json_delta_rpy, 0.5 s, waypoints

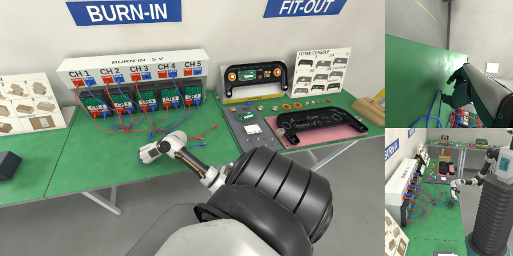R 475 -208 24, 72 -3 -70, 4 100 0, 16, tips 15 25 124, 16 69 125, 7 43 74, -10 41 62, -22 39 57. Base. Head -49 49. Camera 53 -63 688, 42 -50 -76, -75 -66 2

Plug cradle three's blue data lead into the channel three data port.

{"arm": {"position": {"x": -0.6, "y": 7.3, "z": 28.8}, "rotation": {"roll": -0.1, "pitch": 0.0, "yaw": 0.0}, "thumb": {"thumb_x": 0.1, "thumb_y": -1.0, "thumb_z": 0.0}, "index": {"index_x": -0.7, "index_y": -0.7, "index_z": 0.0}, "middle": {"middle_x": -0.1, "middle_y": 0.2, "middle_z": -0.3}, "ring": {"ring_x": 0.0, "ring_y": -1.0, "ring_z": 3.3}, "little": {"little_x": 1.0, "little_y": 0.0, "little_z": 1.8}}, "base": {"forward": 0.1, "left": -0.2, "turn_left": 0.0}}
